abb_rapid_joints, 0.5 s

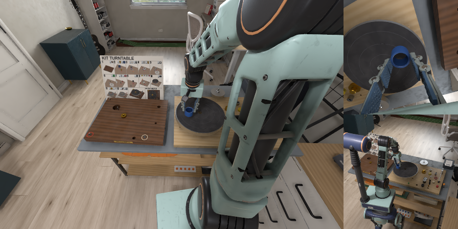R joints 15 13 13 118 -10 40 23, 475 -37 146, 16 -6 -98, 30 95 -1, 46. Torso joints 355. Base. Camera -2 125 640, 66 -9 -74, -14 -99 0
MoveAbsJ [14.6,13.0,13.2,117.9,-9.8,40.5,22.5], vmax, fine, tool0;
g_MoveTo 45.6;
Set_torso [355.2];
Set_base [0.0,0.0,0.0];

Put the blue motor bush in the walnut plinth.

MoveAbsJ [5.1,21.4,21.3,106.0,-14.8,45.5,25.8], vmax, fine, tool0;
g_MoveTo 36.0;
